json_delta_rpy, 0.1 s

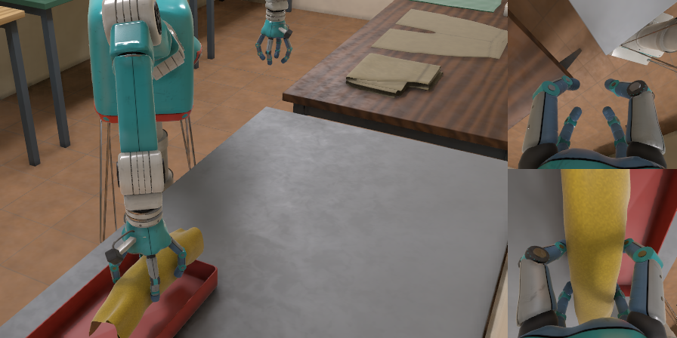R -23 -779 122, 0 0 -100, -14 99 0, 81, tips 0 -49 123, 47 0 123, 0 45 123, -50 0 123. L 419 208 145, -2 0 -100, -51 -86 1, 52, tips 0 32 123, 33 0 123, 0 -33 123, -32 0 123. Base. Camera -24 -1663 849, 18 85 -50, 98 -19 2

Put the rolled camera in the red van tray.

{"right": {"position": {"x": -5.5, "y": -1.2, "z": -14.0}, "rotation": {"roll": 0.1, "pitch": -0.1, "yaw": -0.6}, "grip": 0.52}}
